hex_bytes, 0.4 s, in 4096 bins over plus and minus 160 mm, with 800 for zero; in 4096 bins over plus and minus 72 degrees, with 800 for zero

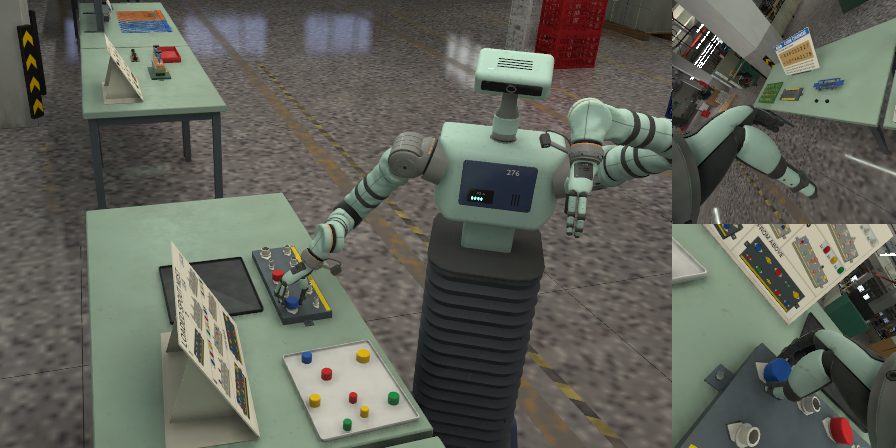R -72 1012 1563, -1 100 0, -96 -1 -29, 30, tips 13 18 105, 18 61 105, 3 60 105. L 481 572 1211, 0 100 0, 20 0 98, 81, tips 13 10 103, 18 -89 104, 3 -90 105. Base. Camera 1056, 2 44 90, 100 -4 0

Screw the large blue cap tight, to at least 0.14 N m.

7FE7F87E980580C31D7A48017B280180384A80380A8498048068057FD800800800000800800800800800800800800800800800800
